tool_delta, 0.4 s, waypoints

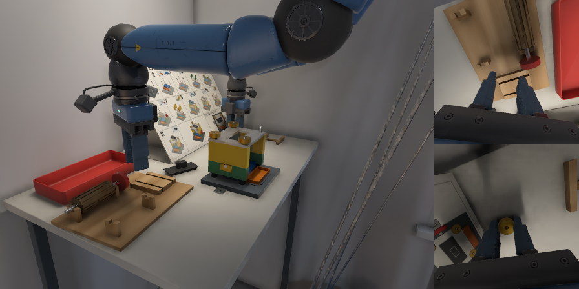R 69 308 990, 0 100 0, 80 0 -60, 26. L -163 232 540, 0 100 1, -58 0 81, 36. Base. Camera 326, 1 34 94, 100 -2 0

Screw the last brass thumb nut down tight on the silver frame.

R479520473500500481495 L500500500 B500500500
